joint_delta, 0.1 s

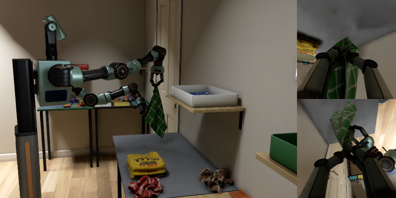R joints 88 -9 27 17 -107 -138, 705 -69 1186, 8 30 -95, -90 44 6, 0, tips 0 -4 144, 12 4 146, -12 4 147. L joints 44 -12 63 26 -87 -148, 677 -8 962, 24 -60 -76, 93 37 0, 0, tips 0 4 146, 12 -4 147, -12 -3 147. Torso joints 731. Base. Camera -137 -1629 1413, 44 88 -18, 89 -45 1

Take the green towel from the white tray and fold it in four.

R480498517476506468500t500523486i500482490m500481489 L522513487472478487500t500474483i500522488m500521488 B500500500
